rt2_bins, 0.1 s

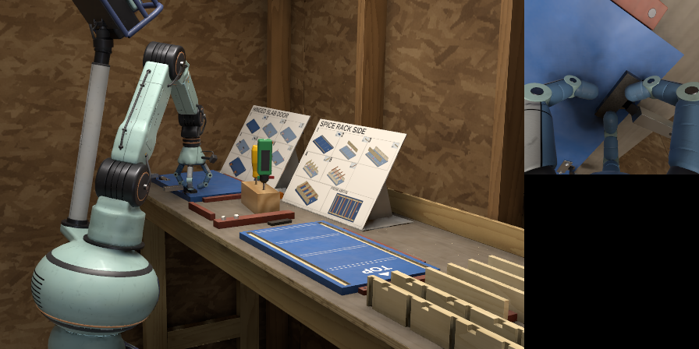R 303 350 25, 0 1 -100, -100 0 0, 35, tips 0 -26 132, 23 12 128, -22 12 129. Base. Camera -607 -1877 548, 46 87 -19, 88 -47 0

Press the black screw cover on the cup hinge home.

0 128 128 128 128 128 128 189 128 128 128 128 128 129 128 129 129 128 128 128
